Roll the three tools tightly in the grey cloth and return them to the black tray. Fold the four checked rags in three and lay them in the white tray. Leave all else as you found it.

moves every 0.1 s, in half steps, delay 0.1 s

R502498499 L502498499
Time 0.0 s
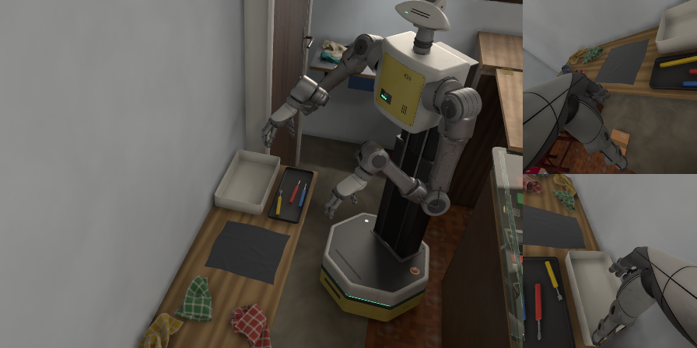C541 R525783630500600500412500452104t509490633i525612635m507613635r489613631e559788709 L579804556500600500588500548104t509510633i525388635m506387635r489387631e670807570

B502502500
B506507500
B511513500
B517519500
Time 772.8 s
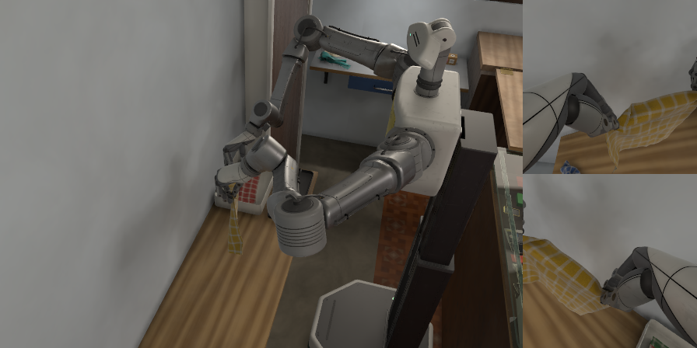C541 R484764557505587451400501491000t517543635i524554636m508553636r488552632e550678648 L483745510501599512600500494000t517455635i518442636m506446635r489449631e526676415

R500456523535494505500t503528488e490382432 L512520513504496501500t503475489
R499456521535494505500t503528488 L510520516504496501500t503475489
R500458516530496504500t503528488 L511520518504494501500t503475490
R501468510524498504500t503528488e500438446 L508516516504496501500t503475490
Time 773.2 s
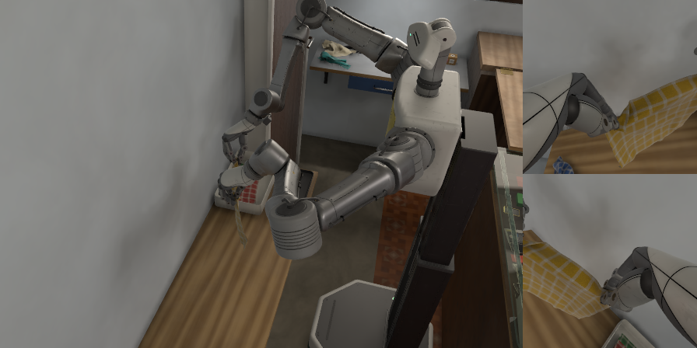C541 R484754564502597476401500488000t517543635i524554636m508553636r488552632e549648633 L485750513500599516600500498000t517455635i518442636m506446635r489449631e523682418

R502480508517498502500t503528488e501464465 L507508511502498499500t503475489
R503490505t503528488e499484480 Lt503475489
Rt503528488e497496488 Lt503476489
Rt503528488 Lt503476490
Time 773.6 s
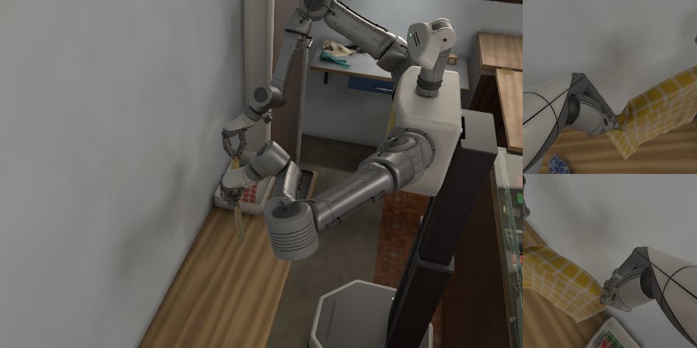C541 R483752565502598483401500487000t517543635i524554636m508553636r488552632e549644629 L485752514500599517600500499000t518455635i518442636m506446635r489449631e522684418

Rt503528488 Lt503475490
Rt503528488 Lt503475490
Rt503528488 Lt503475489
Rt503528488 Lt503476489
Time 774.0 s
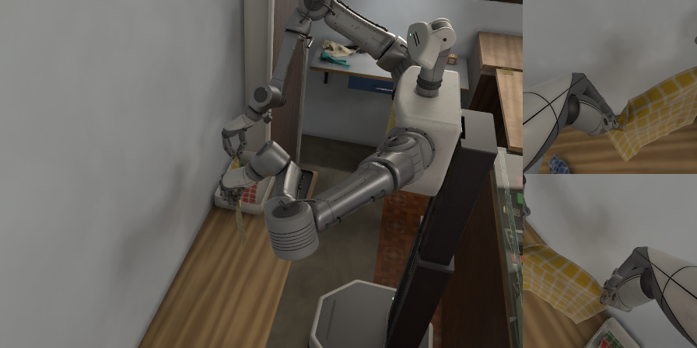C541 R483752565502599483401500487000t517543635i524554636m508553636r488552632e549643629 L485752514500599517600500499000t518455635i518442636m506446635r489449631e522683418

Rt503528488 Lt503476489
Rt503528488 Lt503475490
Rt503528488 Lt503475490
Rt503528488 Lt503475490
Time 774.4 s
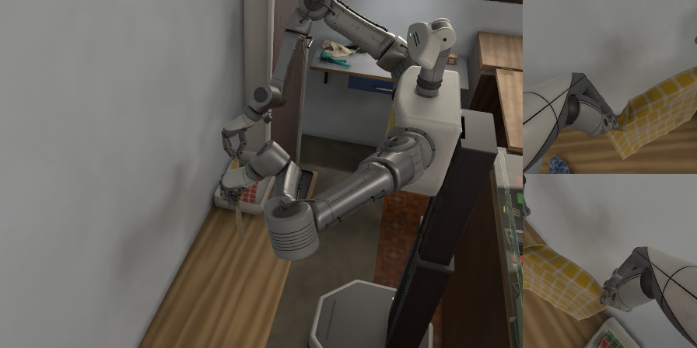C541 R483752565502598483401500487000t517543635i524554636m508553636r488552632e549643629 L485752514500599517600500499000t517455635i518442636m506446635r489449631e522683418

Rt503528488 Lt503475489
Rt503528488 Lt503475489
Rt503528488 Lt503475489
Rt503528488 Lt503476489
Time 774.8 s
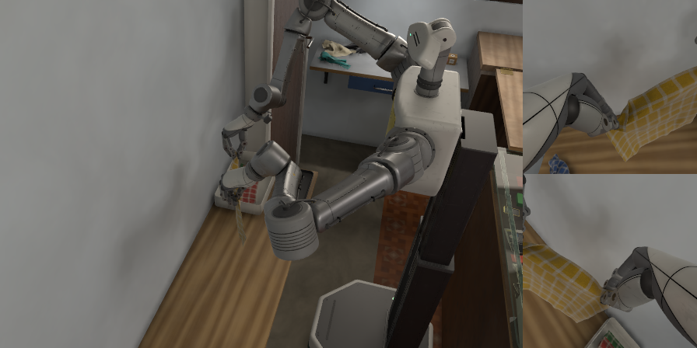C541 R483752565502598483401500487000t517543635i524554636m508553636r488552632e549643629 L485752514500599517600500499000t518455635i518442636m506446635r489449631e522683418

Rt503528488 Lt503476489
Rt503528488 Lt503475490
Rt503528488 Lt503475490
Rt503528488 Lt503475490
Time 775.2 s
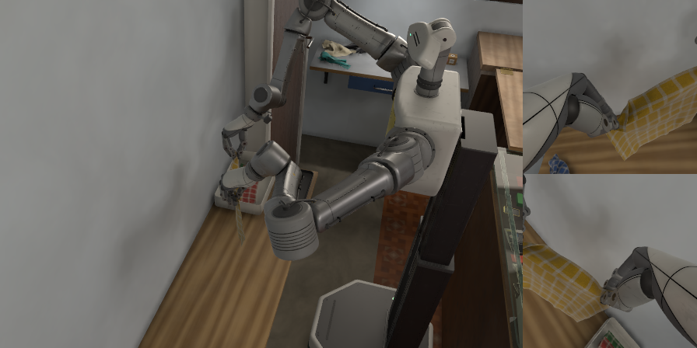C541 R483752565502598483401500487000t517543635i524554636m508553636r488552632e549643629 L485752514500599517600500499000t517455635i518442636m506446635r489449631e522683418

Rt503528488 Lt503475489
Rt503528488 Lt503475489
Rt503528488 Lt503475489
Rt503528488 Lt503475489
Rt503528488 Lt503475489
Rt503528488 L503500503t503475489
R502490506507498502500t503528488 L506504507506498500500t503475489
R501482510515496502500t503528488e503472472 L509510512515494500500t503475489
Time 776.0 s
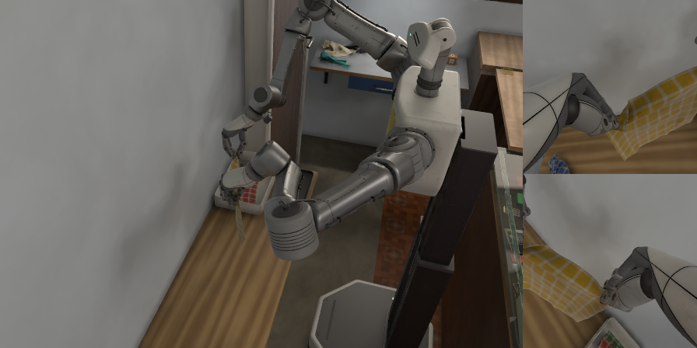C541 R483752565502598483401500487000t517543635i524554636m508553636r488552632e549643629 L485752514500599517600500499000t518455635i518442636m506446635r489449631e522684418

R501472512522494505500t503528488e507458457 L513516517521492501500t503476489
R500464515528494505500t503528488e510448444 L514524523527490501500t503476490
R498462517531494506500t503528488e511448439 L515526527530488503500t503475490
R500464515533492506500t503528488e511454439 L514526531532488504500t503475490
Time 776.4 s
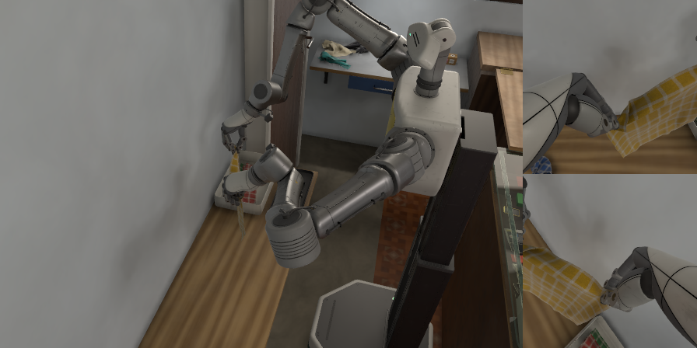C541 R483747568500600498401499483000t517543635i524554636m508553636r488552632e551634621 L487756519499595532600500505000t517455635i518442636m506446635r489449631e524690417

R502464514533492506500t503528488e511460441 L514526536532490504500t503475490
R501464512533494506500t503528488e512466443 L514526538530490504500t503476490
R501466510531494508500t503528488e511472447 L515526540530488504500t503476490
R504468507531494508500t503528488e508478452 L513526542531488506500t503476490
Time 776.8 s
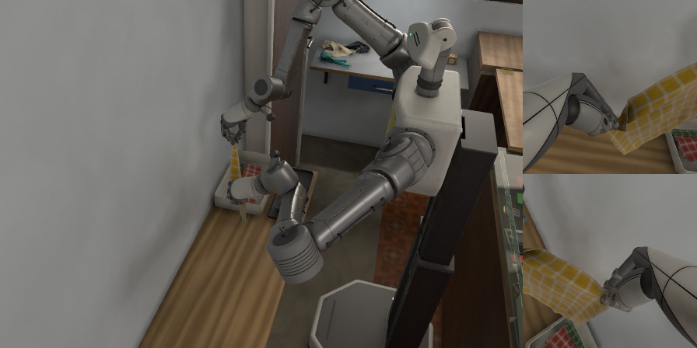C541 R482739572495598521402500478000t517543635i524554636m508553636r488552632e554625610 L489761526493585552599500513000t518455635i518442636m506446635r489449631e525703417

R505468505531492508500t503528488e507484457 L511524543531488506500t503476490
R505470505531492508500t503528488e505490464 L512522544531488506500t503476490
R507474502531494508500t503528488e500494469 L511522549531490508500t503476490e524598527
R509474502532494510500t503528488e497498472 L509522549531490508500t503476490e537612532
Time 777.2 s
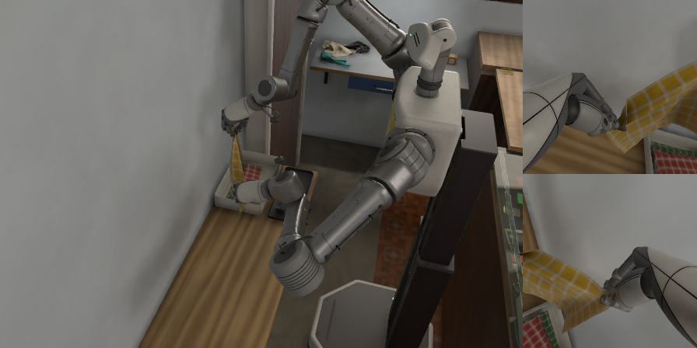C541 R482732574487590543404500472000t517543635i524554636m508553636r488552632e556620602 L491766536485571569598500522000t518455635i518442636m506446635r489449631e527720421

R509476502532492510500t503528488e495502474 L507522550529488509500t503476490e549618537
R510478499532492510500t503528488e494506477 L506518552530488511500t503476490e555618545
R514482498530494511500t503528488e491510480 L506516554530488511500t503476490e561616552
R514484498528494511500t503528488e489512482 L504516553530488511500t503476490e565606557
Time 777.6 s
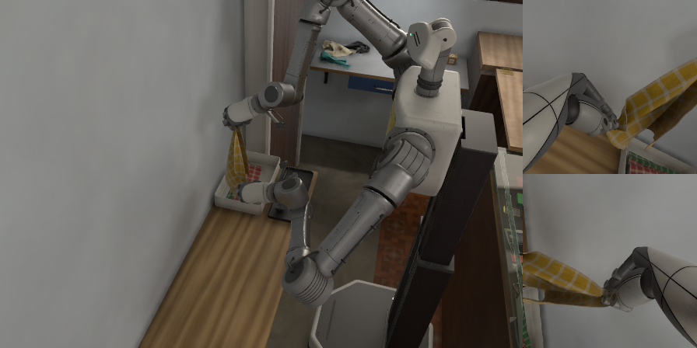C541 R483727574478576561406500467000t517543635i524554636m508553636r488552632e556620597 L491770548475552581596500529000t518455635i518442636m506446635r489449631e537745428

R512488499523494508500t503528488e490512484 L501512543523490510500t503476490e557582553
R510492499518496506500t503528488e491510488 L502508531517492508500t503476490e544556540
R506494500t503528488e492508494 L502504516t503476490e525530524
Rt503528488 L502500506504498501500t503476490e509512510
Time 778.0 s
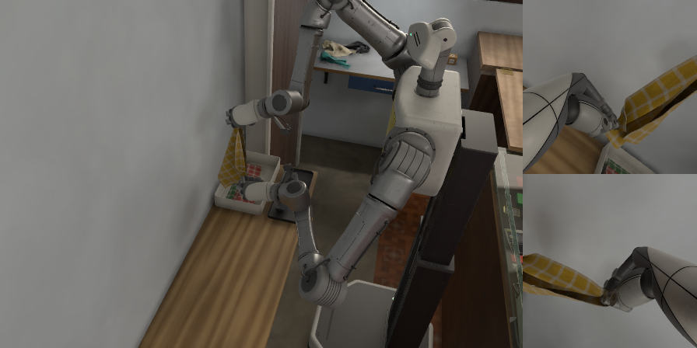C541 R484724574471563572407500463000t517543635i524554636m508553636r488552632e555621594 L491772557466536587593500536000t518455635i518442636m506446635r489449631e549762439

Rt503528488 Lt503476490e499502502
R502496501501500502500t503528488 Lt503476490
Rt503528488 Lt503476490
Rt503528488 Lt503476490
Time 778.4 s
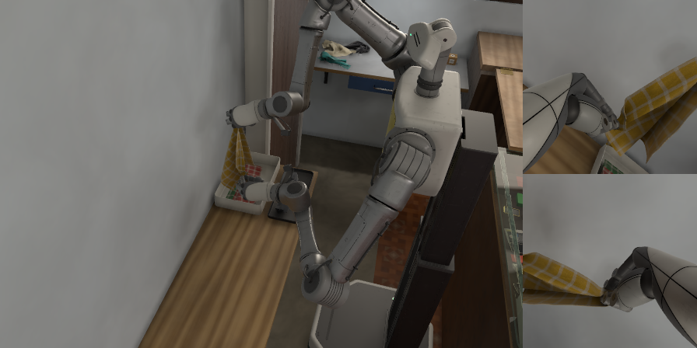C541 R484723574471562573407500463000t517543635i524554636m508553636r488552632e555622594 L491772557466534588593500537000t518455635i518442636m506446635r489449631e550764440

Rt503528488 Lt503476490
Rt503528488 Lt503476490
Rt503528488 Lt503476490
Rt503528488 Lt503476490
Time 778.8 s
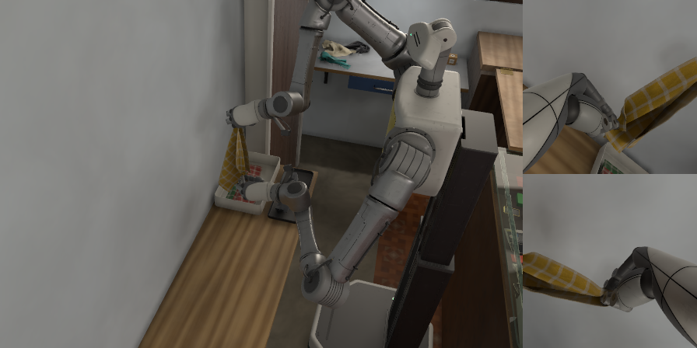C541 R484723574471561573407499463000t517543635i524554636m508553636r488552632e555622594 L491772558466534588593500537000t518455635i518442636m506446635r489449631e550764440

Rt503528488 Lt503476490
Rt503528488 Lt503476490
Rt503528488 Lt503476490
Rt503528488 Lt503476490
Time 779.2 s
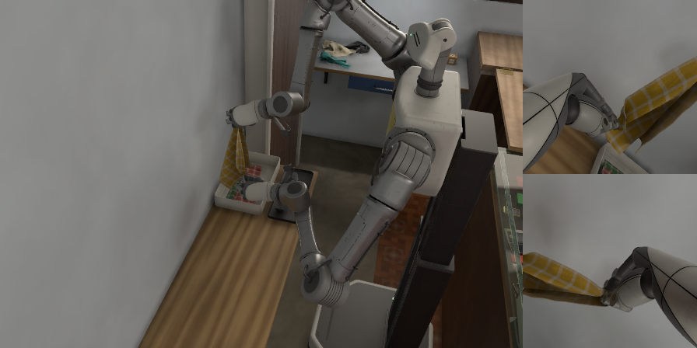C541 R484723574471562573407499463000t517543635i524554636m508553636r488552632e555622594 L491772558466534588593500537000t518455635i518442636m506446635r489449631e550764440

Rt503528488 Lt503476490
Rt503528488 Lt503476490
Rt503528488 Lt503476490
Rt503528488 Lt503476490
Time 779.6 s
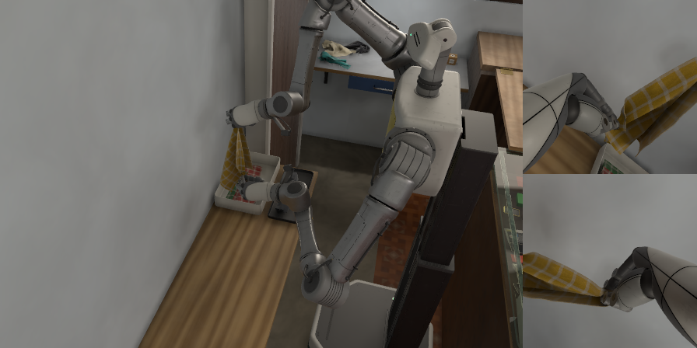C541 R484723574471562573407499463000t517543635i524554636m508553636r488552632e555622594 L491772558466534588593500537000t518455635i518442636m506446635r489449631e550764440

Rt503528488 Lt503476490
Rt503528488 Lt503476490
Rt503528488 Lt503476490
Rt503528488 Lt503476490
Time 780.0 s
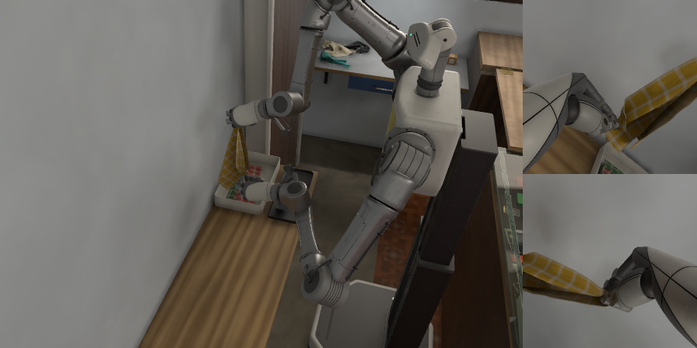C541 R484723574471562573407499463000t517543635i524554636m508553636r488552632e555622594 L491772558466534588593500537000t518455635i518442636m506446635r489449631e550764440

Rt503528488 Lt503476490
Rt503528488 Lt503476490
Rt503528488 Lt503476490
Rt503528488 Lt503476490
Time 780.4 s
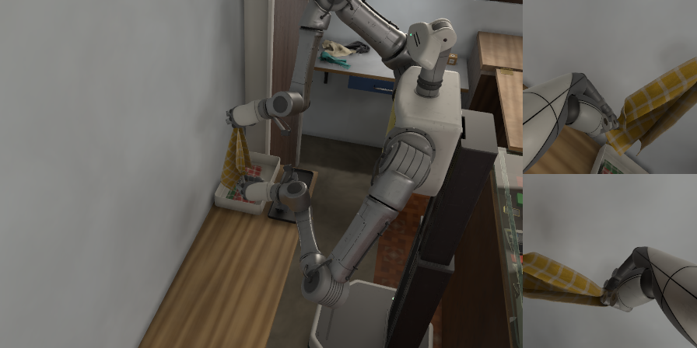C541 R484723574471562573407499463000t517543635i524554636m508553636r488552632e555622594 L491772558466534588593500537000t518455635i518442636m506446635r489449631e550764440

Rt503528488 Lt503476490
Rt503528488 Lt503476490
Rt503528488 Lt503477490m500505497r500499500
Rt503528488 Lt500490495i505510496m501496499r500490501
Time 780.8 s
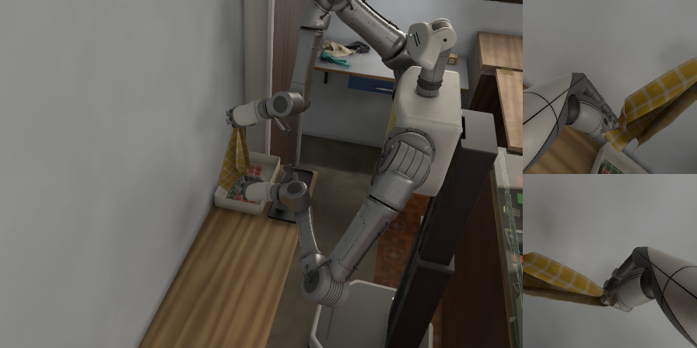C541 R484723574471562573407499463000t517543635i524554636m508553636r488552632e555622594 L491772558466534588593500537000t518455635i518442636m506446635r489449631e550764440

Rt503528488 Lt498511499i506494500m501487501r500482501
Rt503528488 Lt496522500i504480500m500476501r500471502
Rt503528488 Lt496524500i502478499m500480500r500480500
Rt503528488 Lt498514500r500491498
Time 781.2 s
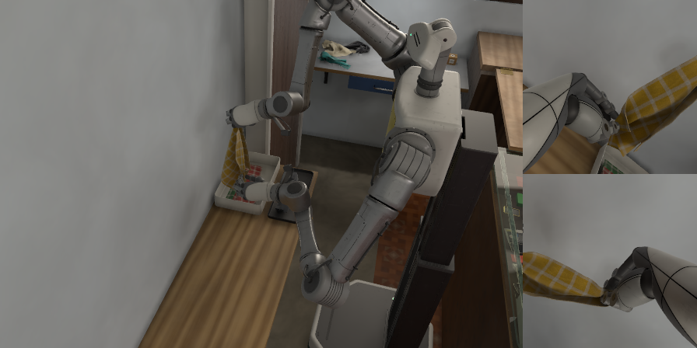C541 R484723574471561573407499463000t517543635i524554636m508553636r488552632e555622594 L491772558466534587593500537025t515470634i524430636m507427636r488424633e550764440

Rt503528488 Lm500496500r500499498
Rt503528488 Li500499500
Rt503528488 Lr500499500
Rt503528488
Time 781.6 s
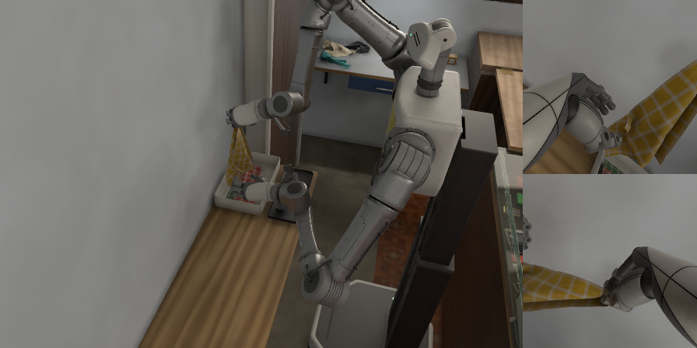C541 R484723574471561573407499463000t517543635i524554636m508553636r488552632e555622594 L491772558466534587593500537042t514479634i525420635m507420635r488420631e550764440

Rt503528488 L504498501
Rt503528488 L506498498e509506502
Rt503528488 L505496497e516510500
Rt503528488 L506494492e518510497
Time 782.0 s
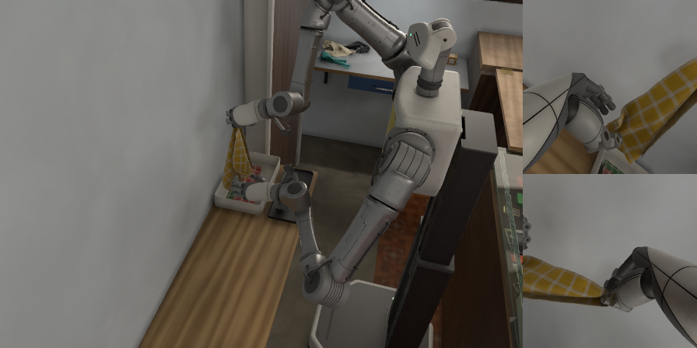C541 R484723574471561573407499463000t517543635i524554636m508553636r488552632e555622594 L491772557466534587593499537042t514479634i525420635m507420635r488420631e551764439

Rt503528488 L509494487e519508493
Rt503528488 L509492485e521506492
Rt503528488 L510490485e522506490
Rt503528488 L510490485e522506490
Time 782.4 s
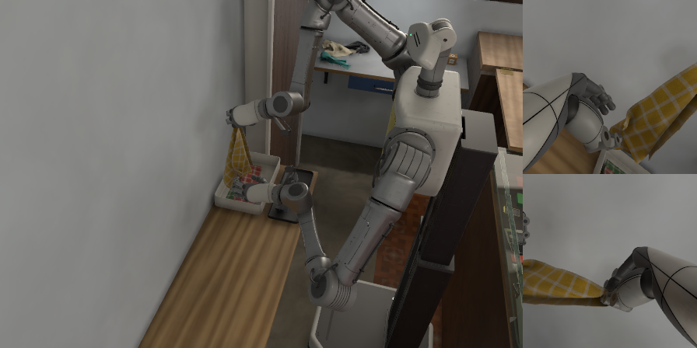C541 R484723574471561573407499463000t517543635i524554636m508553636r488552632e555622594 L492771554466534587593500537042t514479634i525420635m507420635r488420631e555766438

Rt503528488 L508492483e523506492
Rt503528488 L509494487e521508494
Rt503528488 L508494490e520508497
Rt503528488 L507494494e519508501
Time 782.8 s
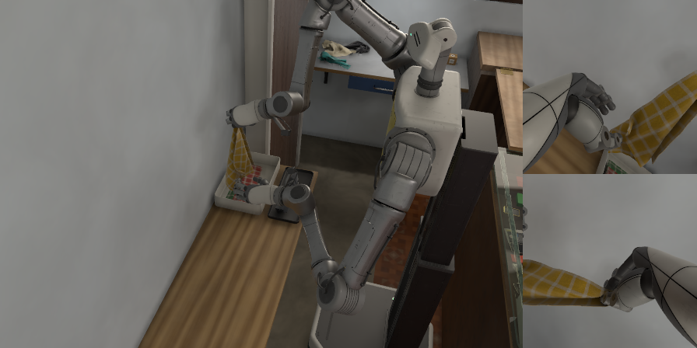C541 R484723574471561573407499463000t517543635i524554636m508553636r488552632e555622594 L494769551466534587593499537042t514479634i525420635m507420635r488420631e561768435

Rt503528488 L505496495e515508502
Rt503528488 Le509506502
Rt503528488 L504498499
Rt503528488
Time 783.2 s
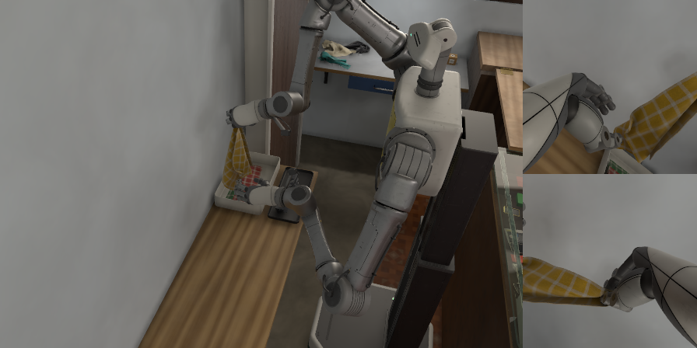C541 R484723574471561573407499463000t517543635i524554636m508553636r488552632e555622594 L494769549466534588593500537042t514479634i525420635m507420635r488420631e564769435

Rt503528488
Rt503528488
Rt503528488 L502498501
Rt503528488
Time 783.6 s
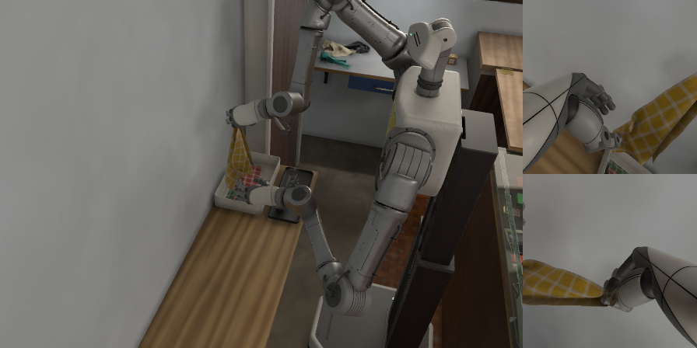C541 R484723574471561573407499463000t517543635i524554636m508553636r488552632e555622594 L495769549466534588593500537042t514479634i525420635m507420635r488420631e565769435

Rt503528488
Rt503528488
Rt503528488
Rt503528488
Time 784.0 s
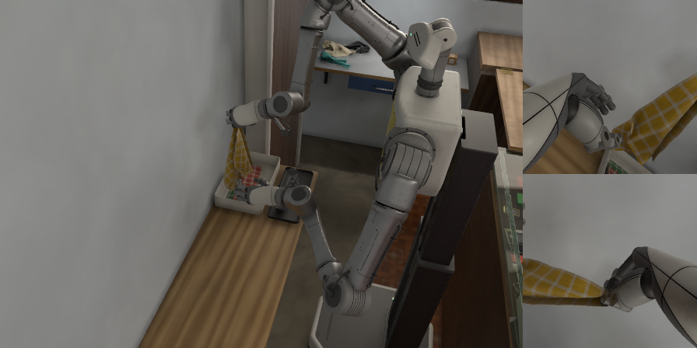C541 R484723574471561573407499463000t517543635i524554636m508553636r488552632e555622594 L494769549466534588593500537042t514479634i525420635m507420635r488420631e565769435

Rt503528488
Rt503528488
Rt503528488
Rt503528488
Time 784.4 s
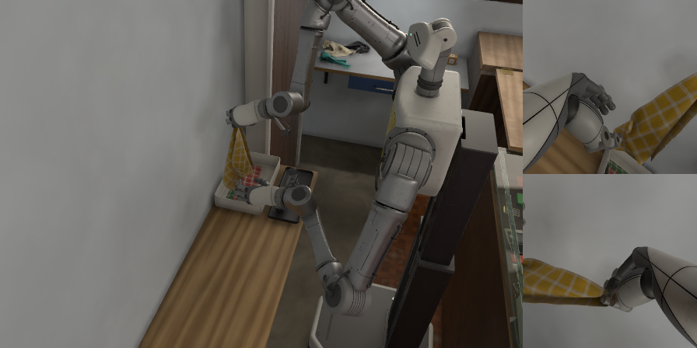C541 R484723574471561573407499463000t517543635i524554636m508553636r488552632e555622594 L494769549466534588593500537042t514479634i525420635m507420635r488420631e565769435

Rt503528488
Rt503528488
Rt503528488
Rt503528488
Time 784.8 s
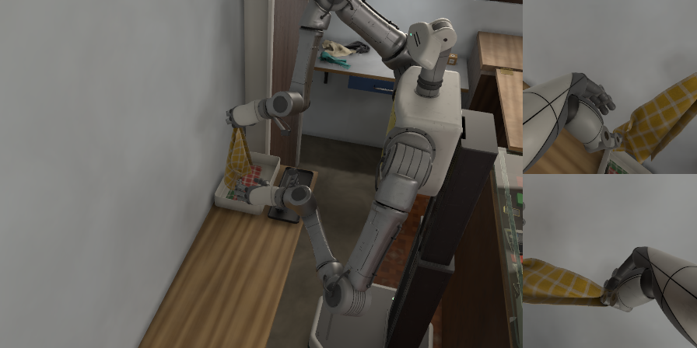C541 R484723574471561573407499463000t517543635i524554636m508553636r488552632e555622594 L494769549466534588593500537042t514479634i525420635m507420635r488420631e565769435

Rt503528488
Rt503528488
Rt503528488
Rt503528488
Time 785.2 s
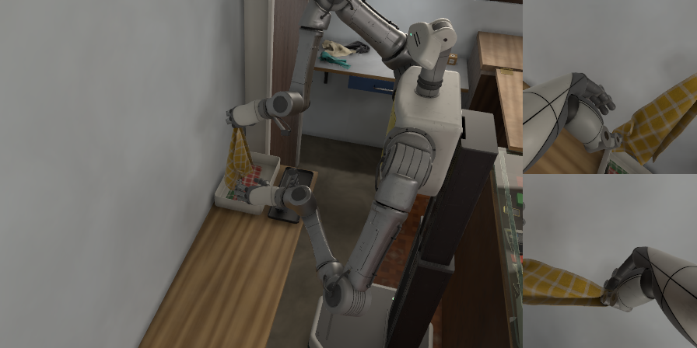C541 R484723574471561573407499463000t517543635i524554636m508553636r488552632e555622594 L494769549466534588593500537042t514479634i525420635m507420635r488420631e565769435

Rt503528488
Rt503528488
Rt503528488
Rt503528488
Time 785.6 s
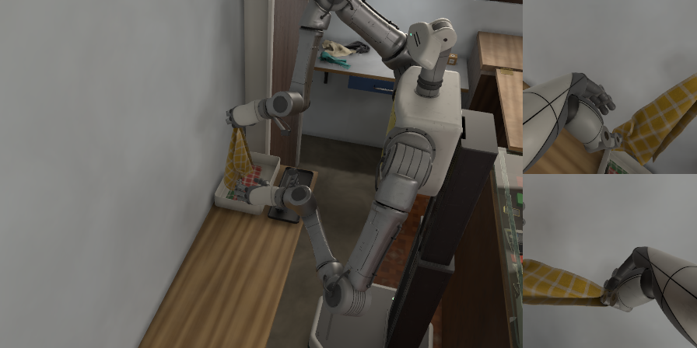C541 R484723574471561573407499463000t517543635i524554636m508553636r488552632e555622594 L494769549466534588593500537042t514479634i525420635m507420635r488420631e565769435

Rt503528488
Rt503528488
Rt503528488
Rt503528488
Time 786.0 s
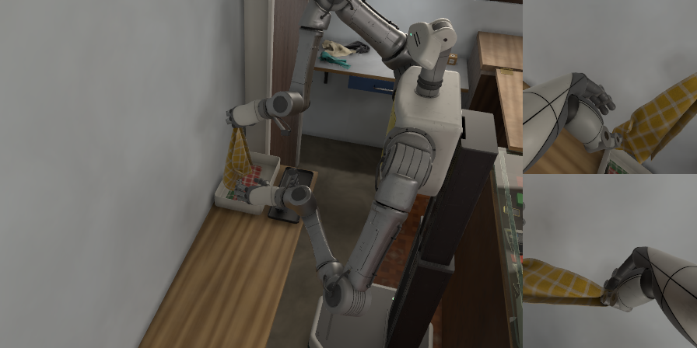C541 R484723574471561573407499463000t517543635i524554636m508553636r488552632e555622594 L494769549466534588593500537042t514479634i525420635m507420635r488420631e565769435

Rt503528488
Rt503528488
Rt503528488
Rt503528488
Rt503528488
Rt503528488
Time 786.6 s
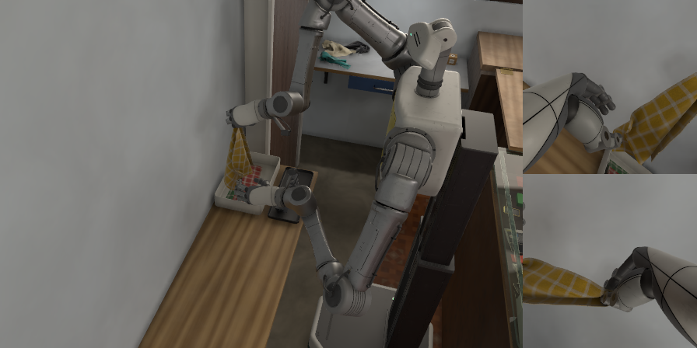C541 R484723574471561573407499463000t517543635i524554636m508553636r488552632e555622594 L494769549466534588593500537042t514479634i525420635m507420635r488420631e565769435

Rt503528488
Rt503528488
Rt503528488
Rt503528488
Rt503528488
Rt503528488
Rt503528488 L498498507500502492500
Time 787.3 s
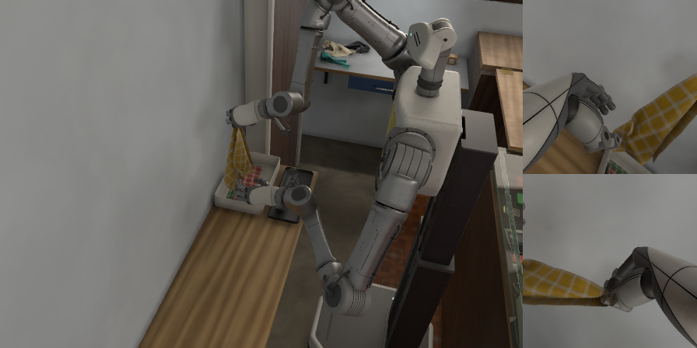C541 R484723574471561573407499463000t517543635i524554636m508553636r488552632e555622594 L494769549466534588593500537042t514479634i525420635m507420635r488420631e565769435

Rt503528488 L490498511500506484500
Rt503528488 L486498516500508477500
Rt503528488 L484500519499510473500
Rt503528488 L485500521499510473500e436464500
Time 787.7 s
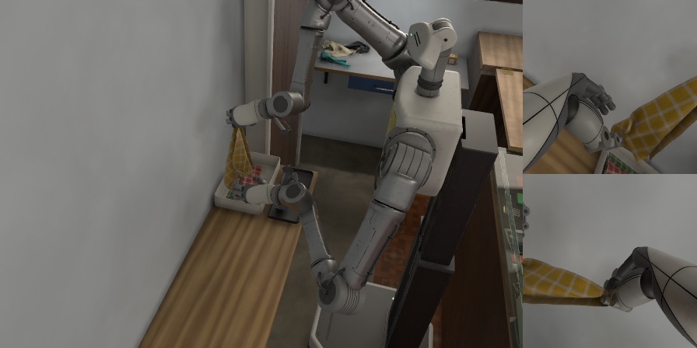C541 R484723574471561573407499463000t517543635i524554636m508553636r488552632e555622594 L493769551473537589594489533042t514479634i525420635m507420635r488420631e559767436

Rt503528488 L487500520500510475500
Rt503528488 L489500521499508480500
Rt503528488 L491500521498506486500
Rt503528488 L494502522
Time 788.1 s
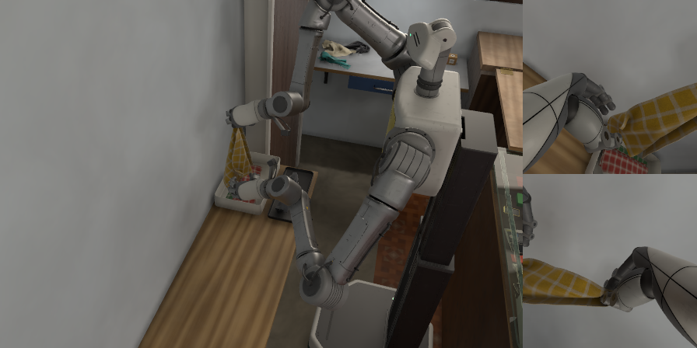C541 R484723574471561573407499463000t517543635i524554636m508553636r488552632e555622594 L489770556486541590592472526042t514479634i525420635m507420635r488420631e547760436

Rt503528488 L496504524
Rt503528488 L498508523498500501500
Rt503528488 L500508525
Rt503528488 L500508525
